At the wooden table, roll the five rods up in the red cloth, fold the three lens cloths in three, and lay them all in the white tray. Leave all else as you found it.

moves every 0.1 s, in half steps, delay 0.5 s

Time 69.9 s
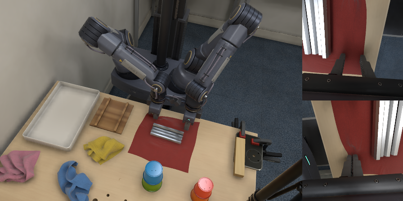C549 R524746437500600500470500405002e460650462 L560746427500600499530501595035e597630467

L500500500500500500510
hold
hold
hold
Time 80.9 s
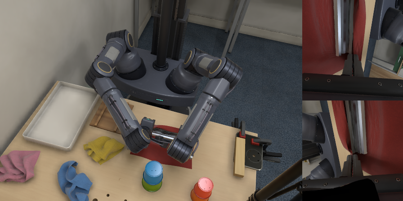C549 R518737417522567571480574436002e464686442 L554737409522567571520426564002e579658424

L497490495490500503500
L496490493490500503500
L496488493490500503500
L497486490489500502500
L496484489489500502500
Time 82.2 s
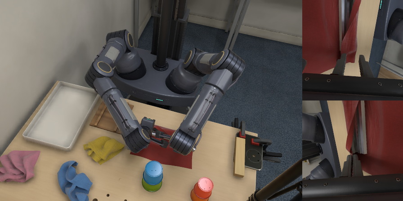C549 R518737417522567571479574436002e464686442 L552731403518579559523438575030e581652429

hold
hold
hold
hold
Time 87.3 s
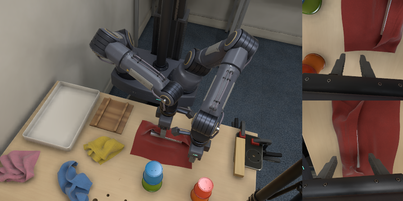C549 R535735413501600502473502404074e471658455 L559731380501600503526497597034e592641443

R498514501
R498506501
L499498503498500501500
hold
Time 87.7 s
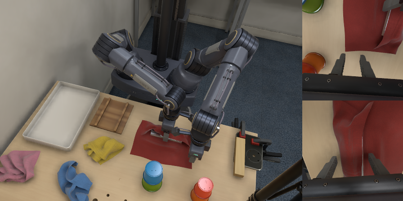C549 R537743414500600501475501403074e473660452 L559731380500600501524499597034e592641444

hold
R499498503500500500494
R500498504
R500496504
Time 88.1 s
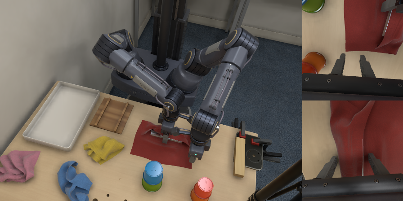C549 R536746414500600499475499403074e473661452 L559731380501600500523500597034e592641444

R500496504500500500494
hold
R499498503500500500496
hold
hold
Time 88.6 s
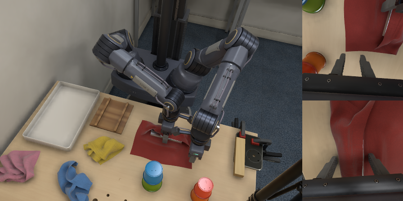C549 R537746414500600500475500403068e473661452 L559731380500600500523500597034e592641444

hold
R499500503500500500494
R500500504
R500500504502500499496
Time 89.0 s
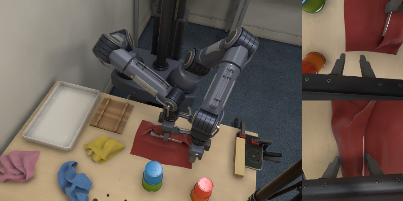C549 R537745414500600500475500403058e473661452 L559731380500600500523500597034e592641444

R500498504
hold
hold
R499498503
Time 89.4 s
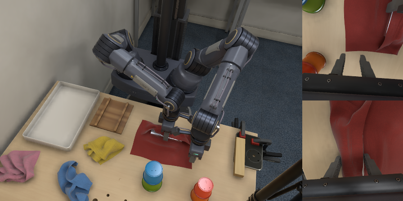C549 R537745415500600500475500403052e473661452 L559731380500600500523500597034e592641444

hold
hold
R499496503
hold
R499498503
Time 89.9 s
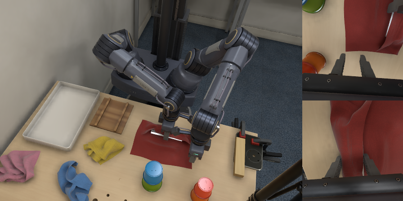C549 R537745415500600501475501403049e473661452 L559731380500600500523500597034e592641444

hold
hold
hold
hold
hold
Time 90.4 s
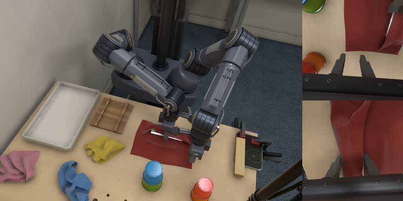C549 R537745415500600501475501403049e473661452 L559731380500600500523500597034e592641444

R498498501498500501494
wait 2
R498500501499502498500
hold
R498500501500500500494
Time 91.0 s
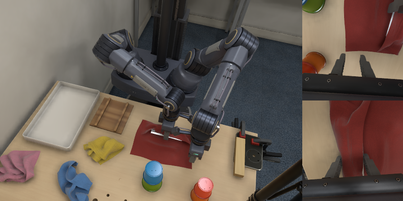C549 R537745415500600500475500403049e473661452 L559731380500600500523500597034e592641444

hold
hold
hold
hold
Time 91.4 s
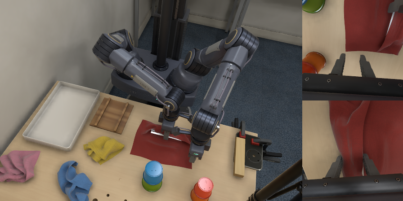C549 R537745415500600500474500403047e473660452 L559731380500600500523500597034e592641444

hold
R498500501
hold
hold
R498500501498500501513
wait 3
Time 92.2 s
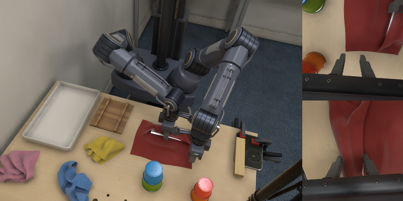C549 R537745415500600500475500403047e473661452 L559731380500600500523500597034e592641444

hold
hold
hold
hold
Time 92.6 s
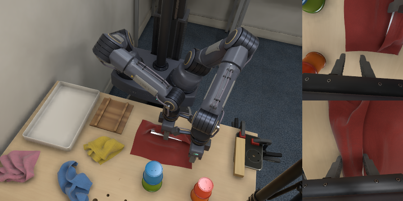C549 R537745415500600500475500403047e473660452 L559731380500600500523500597034e592641444

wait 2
R499488503
R499478503
R499468503
R499464503
R499466503
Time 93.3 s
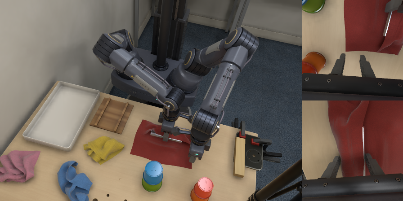C549 R537745415499600500475499403060e473660452 L559731380500600500523500597034e592641444

R498476501
R498486501
hold
hold
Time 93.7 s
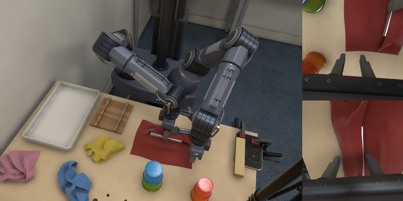C549 R537740415500600499475499403060e473658454 L559731380500600500523500597034e592641444

R495498499499500498494
R490498494
R484498489
R478498483
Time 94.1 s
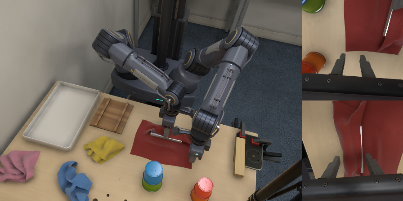C549 R537737415499600499475499403060e473657455 L559731380500600500523500597034e592641444

R467498475502500499494
R462498471e479514492
R460498468500500500494e479516492 L495500503502500499500
R460498468 L489502504
R458498464500500500494 L481508507500502500500
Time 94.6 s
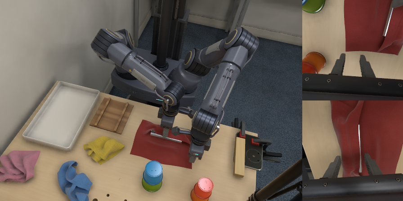C549 R534737413500600499475499403054e471657455 L559731380500600500523500597034e592641444

R459498466 L473512509
R460498468500500500496 L468514509
R457498467 L466514509
R457502467 L466516509500500500500
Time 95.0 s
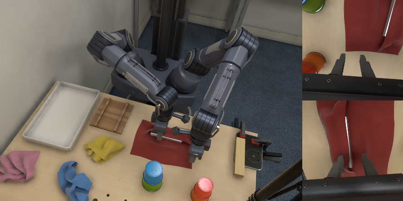C549 R527737406500600500475500403042e466660454 L559731380501600501523499597034e591641443

R461508469 L468522509
R470520476500500500500 L476528507
R479530484 L482530506
R491530493 L491530505
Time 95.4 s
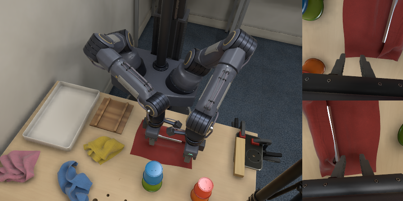C549 R519736399501600500475501403032e463662453 L553734381500600500524500597034e589642442

R497528499 L495528503
R499520503 L499520503500502500500
R498512501 L501512502
L501504502500500500500
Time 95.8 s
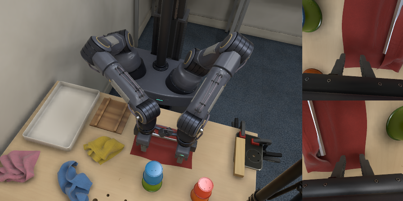C549 R511739393501600501475501403032e461665451 L547739383501600501524499597034e586644439

hold
hold
hold
R499500503
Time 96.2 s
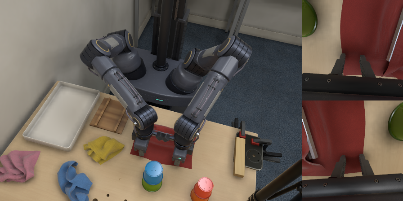C549 R511745392501600501475501403032e461667450 L546745383500600501525499597034e586645437

hold
L500496500
hold
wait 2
L500502504
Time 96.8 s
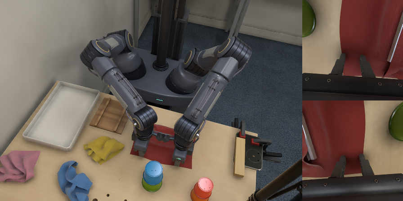C549 R511745392501600501475501403032e461667450 L547745383500600501525499597034e586645437

L500504507
hold
L499498503500500500497
hold
hold
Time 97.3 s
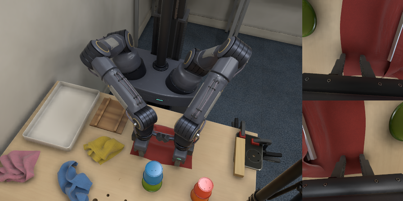C549 R511745392501600501475501403032e461667450 L547745383500600501525499597034e586645437

hold
hold
hold
R501500502 L499500503
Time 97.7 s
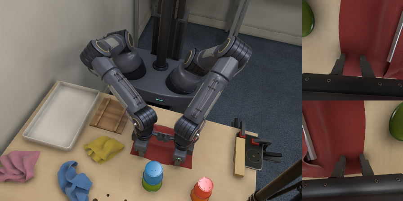C549 R511745392501600501475501403032e461667450 L547746383500600501525499597033e586645437

R501504502 L499504503
R498506501 L499506503
R498508501 L499508503
hold
L499506503
R499506503
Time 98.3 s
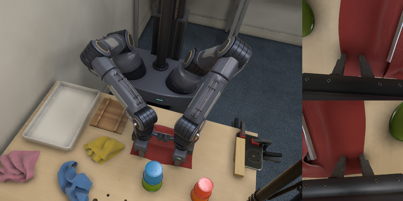C549 R511746392501600500475501403032e461667450 L547746383500600501525499597031e586645437

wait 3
L499504503
R498506501 L499504503498500501500
hold
hold
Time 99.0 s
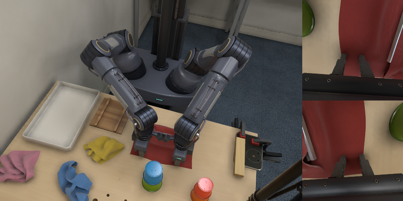C549 R511746392500600500475500403032e461667450 L547746383500600500525500597031e586645437

R499504503
L499506503
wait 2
R498506501
L499504503503500501500
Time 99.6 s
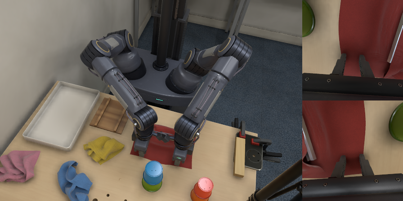C549 R511746392501600500475500403032e461667450 L547746383500600499525501597031e586645437

hold
L499506503
hold
R499506503
L499504503
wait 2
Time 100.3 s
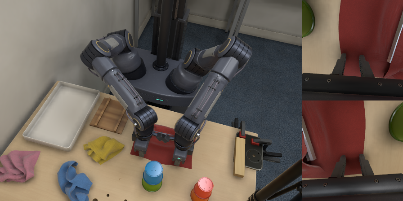C549 R511746392501600500475500403032e461667450 L547746383499600500525500597031e586645437

R499506503500500500500
R498506501498500501500 L499506503498500501500
hold
hold
L498504501
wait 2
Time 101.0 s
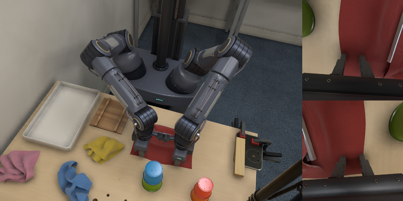C549 R511746392500600499475499403032e461667450 L547746383499600500525501597031e586645437

hold
R499506503498500501495 L499506503498500501495
hold
L500504504
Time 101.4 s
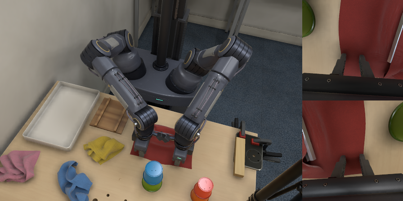C549 R511746392500600499475499403032e461667450 L547746383499600500525501597031e586645437

R499506503
R499506503500500500495 L499506503500500500504
R499506503500500500495 L500506500500500500504
R499506503500500500495
R499506503498500501495 L501504502500500500504
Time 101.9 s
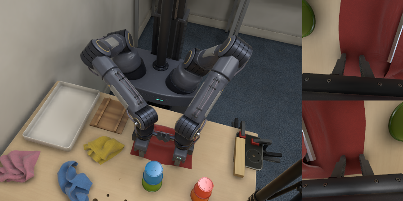C549 R511746392500600499475499403030e461667450 L547746383499600499525501597031e586645437

R498506501498500501495
R498506501500500500495 L499506503500502500504
R498506501500500500495
R499506503500498500496 L499506503500500500504
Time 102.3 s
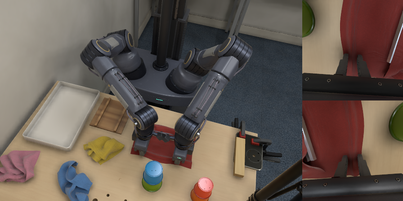C549 R511746392500600499475499403021e461667450 L547746383499600499525501597020e586645437

R499506503500498500497
R499506503500500500497 L501506502500500500504
hold
R499506503500500500497 L501504502500500500504
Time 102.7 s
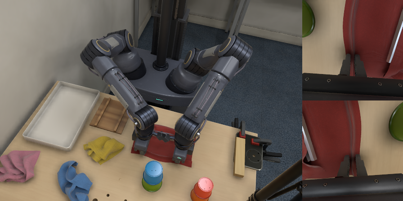C549 R511746392500600499475499403012e461667450 L547746383499600499525501597009e586645437

hold
L501506502
hold
L500506504
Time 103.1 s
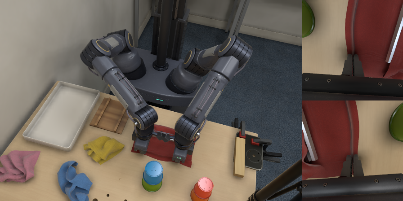C549 R511746392500600499475499403004e461667450 L547746383499600499525501597002e586645437

R499506505500500500504
hold
L501506506
R500506504
R500506507 L501506506
L502506508
